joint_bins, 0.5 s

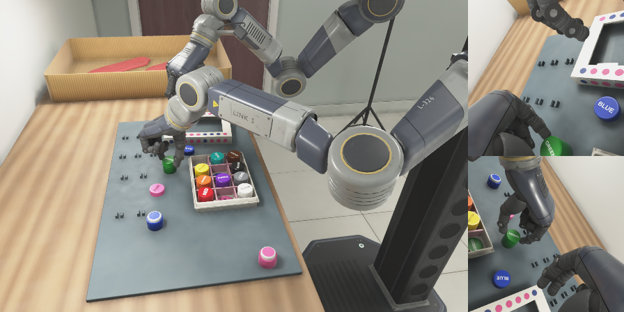R joints 20 44 -24 92 36 -96 -17, 555 -155 115, 0 0 -100, 82 58 0, 39, tips 15 20 124, 24 74 125, 6 74 125, -10 41 66, -21 39 60. L joints 14 68 -74 64 63 -56 1, 614 -21 44, 0 0 -100, -71 70 0, 16, tips 15 -25 125, 15 -69 126, 7 -44 74, -10 -40 66, -21 -39 60. Torso joints 520. Base. Camera 591 648 513, -15 -80 -57, -99 17 3

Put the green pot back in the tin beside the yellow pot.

128 128 128 128 128 128 128 103 128 128 128 128 128 128 128 128 128 128 128 128 128 128 128 129 133 131 134 129 121 132 1 129 121 126 129 135 126 128 128 126 128 128 126 129 127 125 128 128 128 128
